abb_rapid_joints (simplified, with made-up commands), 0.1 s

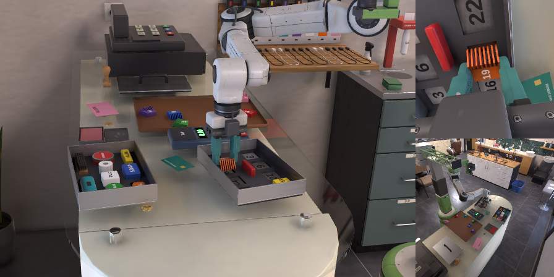R joints 32 81 -103 120 76 -83 -11, 761 161 1049, 0 0 -100, 98 18 0, 39. Torso joints 586. Base. Camera 1083 1466 1660, -19 -90 -38, -98 19 3
MoveAbsJ [32.3,81.4,-103.5,120.1,75.8,-82.6,-10.6], v10, fine, tool0;
g_MoveTo 39.2;
Set_torso [586.2];
Set_base [0.0,0.0,0.0];

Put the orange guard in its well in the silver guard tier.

MoveAbsJ [32.2,80.3,-104.7,119.3,74.2,-82.0,-10.8], v100, fine, tool0;
g_MoveTo 35.3;
Set_base [0.0,-0.1,0.0];
